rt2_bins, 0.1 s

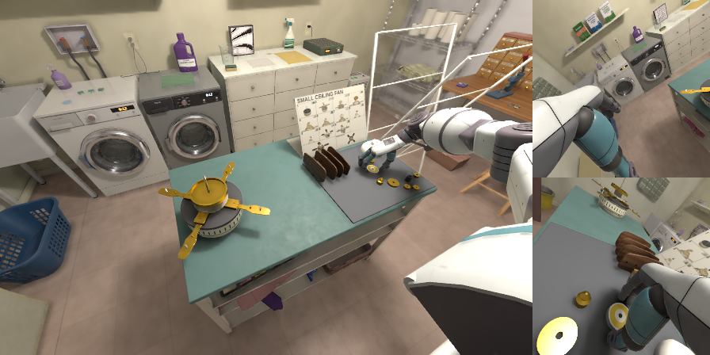R 566 -790 31, 1 0 -100, 49 87 0, 64, tips 22 16 154, 30 100 155, 6 100 155. L 454 477 558, 0 0 -100, -100 0 0, 119, tips 21 14 152, 30 -130 154, 6 -130 154. Base. Head -25 46. Camera 150 -34 685, 63 -29 -72, -42 -91 0

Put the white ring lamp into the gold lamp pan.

0 128 128 127 128 128 128 119 128 128 128 128 128 128 128 128 128 128 128 128 128 128 128 0 128 128 128 128 128 128 128 128 128 128 128 128 128 128
